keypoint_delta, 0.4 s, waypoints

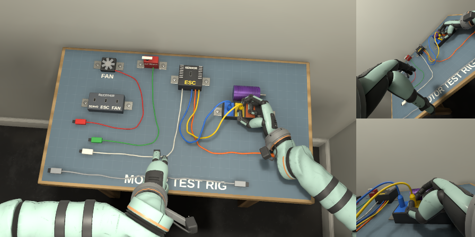R 153 949 340, -82 44 38, 29 -26 92, 0, tips 20 29 91, 16 47 92, 6 37 53. L -41 822 130, 0 100 0, -3 0 -100, 81, tips 13 10 103, 18 -89 104, 3 -90 105. Base. Camera 979, -1 95 31, 100 1 0

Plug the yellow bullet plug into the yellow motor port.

R501509501500501499500501499t498525480i506476479m500500501 L501500500 B500500500
